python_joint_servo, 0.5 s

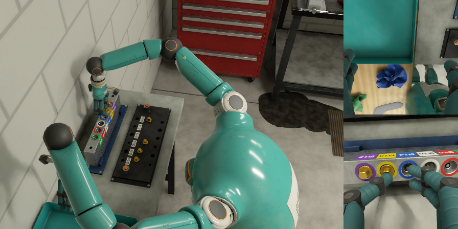R joints 131 58 -111 71 123 -80 -62, 599 -225 132, -1 4 -100, -6 100 4, 23, tips 0 -21 146, 12 18 147, -12 20 146. L joints 138 74 -78 84 -62 115 -44, 469 257 335, 0 0 -100, 0 -100 0, 126, tips 0 75 145, 12 -74 147, -12 -74 147. Torso joints 427. Base. Camera 42 757 1305, 17 -65 -74, -97 -24 -1
right.servo_j([2.293, 1.019, -1.934, 1.232, 2.152, -1.399, -1.089])
right.gripper.move(0.023)
right.move_thumb(0.000, -0.021, 0.146)
right.move_index(0.012, 0.018, 0.147)
right.move_middle(-0.012, 0.020, 0.146)
left.servo_j([2.404, 1.294, -1.367, 1.470, -1.085, 2.003, -0.760])
left.gripper.move(0.126)
left.move_thumb(0.000, 0.075, 0.145)
left.move_index(0.012, -0.074, 0.147)
left.move_middle(-0.012, -0.074, 0.147)
torso.move(0.427)
base.move(0.000, 0.000, 0.000)

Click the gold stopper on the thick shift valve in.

right.servo_j([2.255, 1.018, -1.929, 1.249, 2.133, -1.361, -1.080])
right.move_thumb(0.000, -0.021, 0.145)
right.move_middle(-0.012, 0.020, 0.147)
left.servo_j([2.404, 1.289, -1.368, 1.459, -1.088, 2.005, -0.766])
